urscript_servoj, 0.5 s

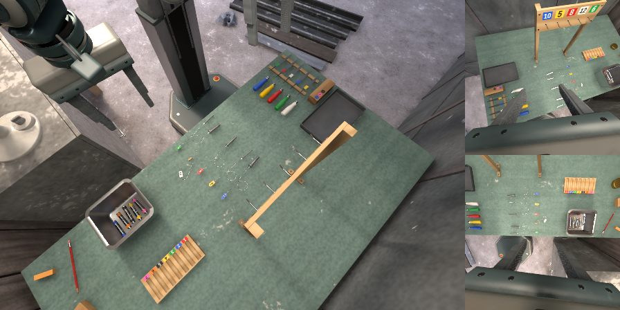R joints -2 113 13 122 -65 87 -134, 405 -469 390, -1 0 -100, -20 -98 0, 82. L joints 121 9 -96 113 94 -69 94, 509 -122 409, 36 -24 -90, -24 -96 16, 87. Torso joints 764. Camera 730 -489 778, -23 22 -95, 75 66 -2
servoj([-0.0308, 1.9742, 0.2342, 2.1233, -1.1270, 1.5268, -2.3420]) # right
rq_move(91) # right
servoj([2.1171, 0.1580, -1.6748, 1.9716, 1.6363, -1.2011, 1.6476]) # left
rq_move(81) # left
set_torso([0.764])

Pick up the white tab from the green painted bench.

servoj([-0.2752, 1.8890, 0.1416, 2.1830, -1.3967, 1.2803, -2.1114]) # right
rq_move(136) # right
servoj([1.9420, 0.0751, -1.8346, 2.2772, 0.8200, -1.1831, 2.0705]) # left
rq_move(122) # left
